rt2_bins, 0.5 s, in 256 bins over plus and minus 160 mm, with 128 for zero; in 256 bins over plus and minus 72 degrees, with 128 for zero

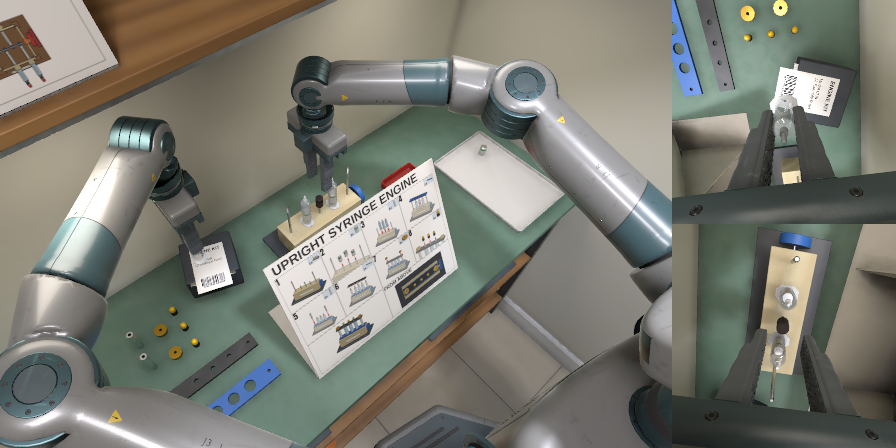R 719 49 198, 0 0 -100, -98 -21 0, 38. L 663 348 252, 0 0 -100, 98 19 0, 21. Base. Camera 138 333 977, 49 -27 -83, -49 -87 0

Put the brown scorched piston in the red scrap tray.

0 128 128 127 128 128 127 180 128 128 128 128 128 128 230 128 128 128
